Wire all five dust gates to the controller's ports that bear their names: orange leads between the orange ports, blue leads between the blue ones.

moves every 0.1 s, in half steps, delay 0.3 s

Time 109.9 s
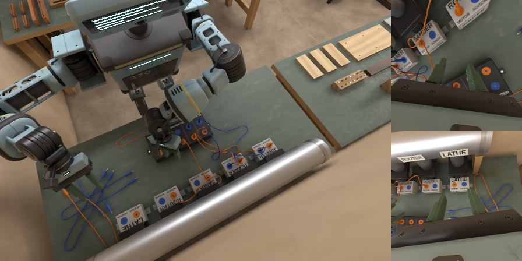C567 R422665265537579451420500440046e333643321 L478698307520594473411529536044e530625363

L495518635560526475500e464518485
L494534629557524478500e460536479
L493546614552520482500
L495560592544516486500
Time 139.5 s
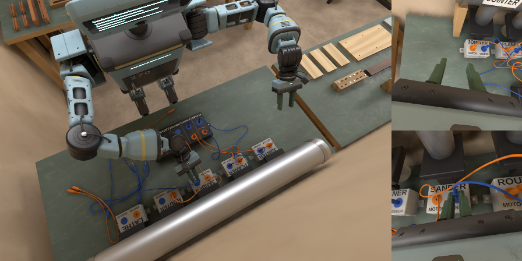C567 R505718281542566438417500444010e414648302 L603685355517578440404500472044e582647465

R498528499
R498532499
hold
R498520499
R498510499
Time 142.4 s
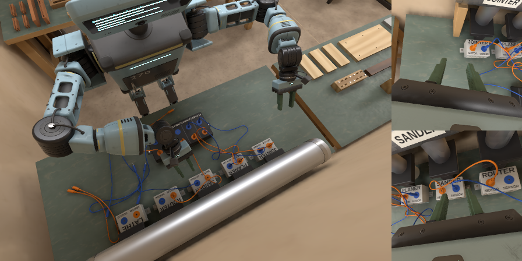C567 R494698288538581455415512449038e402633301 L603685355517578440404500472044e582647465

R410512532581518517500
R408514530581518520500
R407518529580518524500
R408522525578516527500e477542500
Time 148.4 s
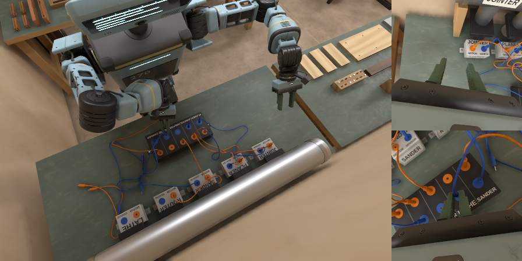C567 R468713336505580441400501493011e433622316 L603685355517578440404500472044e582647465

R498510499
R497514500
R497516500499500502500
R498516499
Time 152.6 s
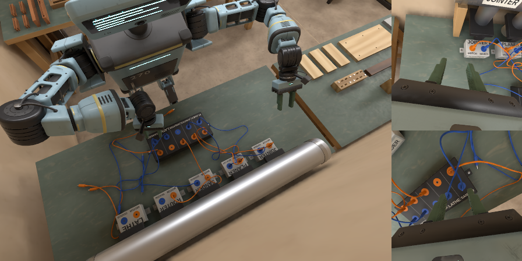C567 R456698325500600494400499494046e391617305 L603685355517578440404500472044e582647465

R454504432570498504500
R460512434563498503500
R466526439553498503500e543556487
R477550454538500504500e545552491
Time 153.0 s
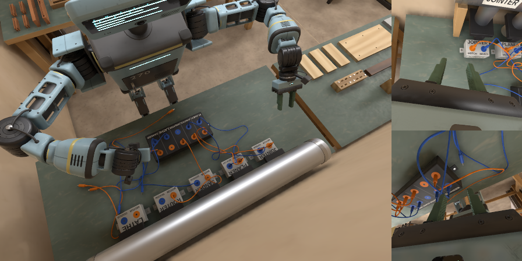C567 R445698309497586551400500493046e373635302 L603685355517578440404500472044e582647465

R487568477520500503500e538550494
R495572509509498502500e517540498
R502562537
R504542554
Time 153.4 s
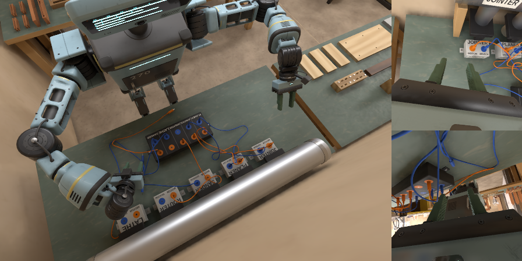C567 R439708298495562578400500494046e382650299 L603685355517578440404500472044e582647465

R504522554
R503512542
R501504528
R502500514
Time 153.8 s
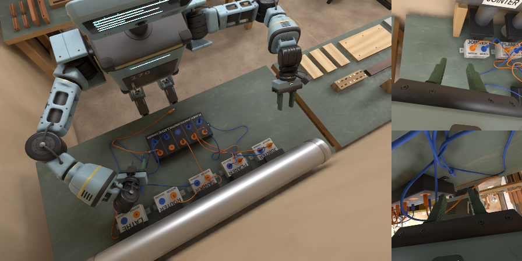C567 R439717306494561579400500493046e381654299 L603685355517578440404500472044e582647465

hold
hold
hold
R500508500500498500494
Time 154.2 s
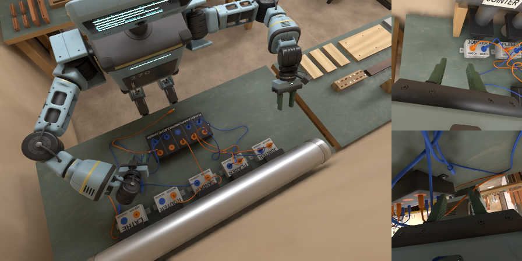C567 R439718311494562579400500493046e378655300 L603685355517578440404500472044e582647465

R500516500497496500480
R502528501497492500500
R502536501497490500490
R500542503497492500500e521512499
R500540503497494500500
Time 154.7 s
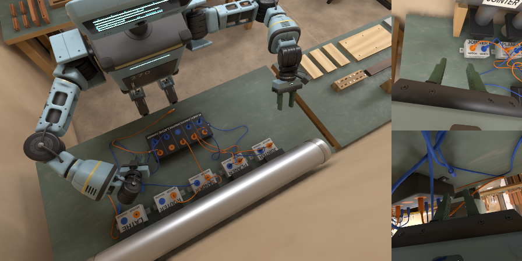C567 R440721311493563578400500491026e379655299 L603685355517578440404500472044e582647465

R500536500
R500532500
R500522500
R500512500
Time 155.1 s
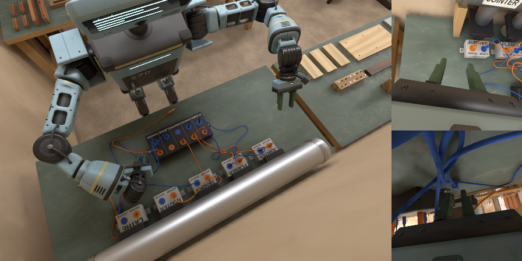C567 R440729312488564576401500485019e383658299 L603685355517578440404500472044e582647465

R500510500498500499481
hold
hold
hold
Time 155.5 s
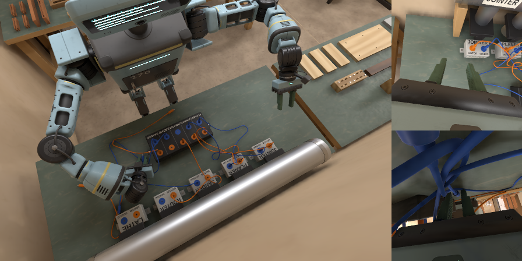C567 R440732312488563576401499485017e385661299 L603685356517578440404500472044e582647465

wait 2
R504500495
R503488487
R499468472495500496500
R495448454489500494500
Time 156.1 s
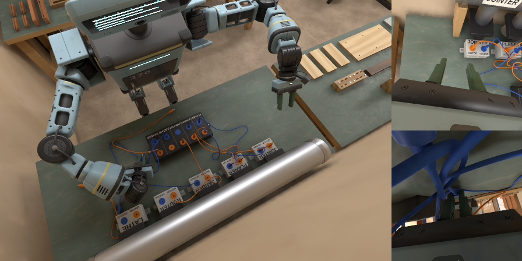C567 R439732312487563576401499484011e385661299 L603685355517578440404500472044e582647465

R493434437480498490500
R490428421469494484500e470440502
R484426412457492477500e458430505
R481430407445490473500e439436514
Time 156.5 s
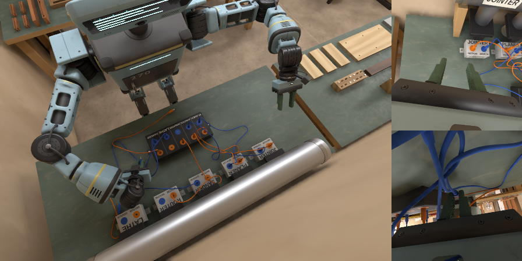C567 R439722302490570571401503484011e382655299 L603685355517578440404500472044e582647465

R477436402435488470500e426446521
R475442398429484471500
R476462393425484473500
R477482389421484474500
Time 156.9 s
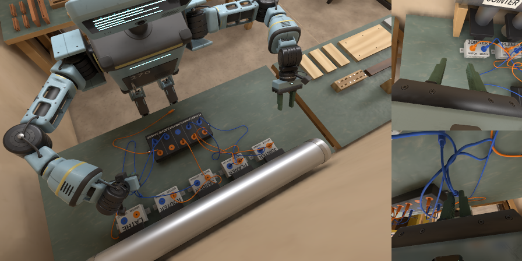C567 R436709285501590544404513475011e374644301 L603685355517578440404500472044e582647465

R477510389422484477500
R481530394426486481500
R485542415440488486500
R489542439455492490500e481524508
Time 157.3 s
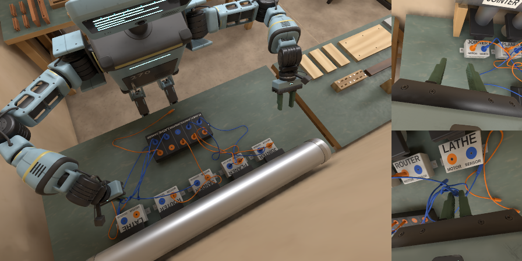C567 R431702261519598491412513455011e357639306 L603685355517578440404500472044e582647465

R494536465474496495500
R497526485488498499500
hold
R498506499
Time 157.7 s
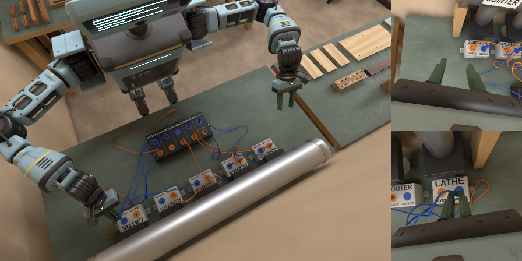C567 R429711245531584455417501444011e349645310 L603685355517578440404500472044e582647465

hold
hold
R503506500
R505512496
R508518496
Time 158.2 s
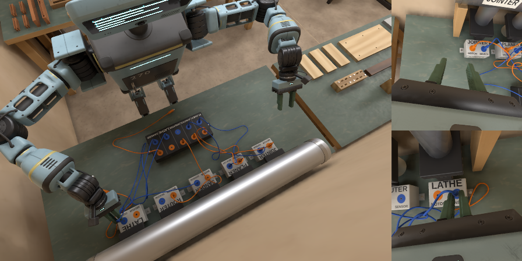C567 R428713244531583454417500444011e349646310 L603685355517578440404500472044e582647465

R507520498
R503518500503500500500
R500516500
R500514500500500500500
